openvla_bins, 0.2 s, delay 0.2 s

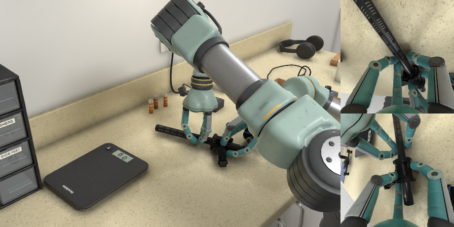R 150 79 1026, -77 57 28, 62 59 52, 33, tips 0 -2 145, 39 19 149, -22 18 149. L 77 71 1062, -5 94 33, 47 -27 84, 18, tips 0 34 146, 7 -4 147, -7 -4 147. Camera 1514, 0 -87 -49

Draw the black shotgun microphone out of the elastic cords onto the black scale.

128 128 128 128 128 128 32 128 128 128 128 128 128 128 128 128 128 128 128 128 128 128 12 128 122 125 118 133 120 138 134 121
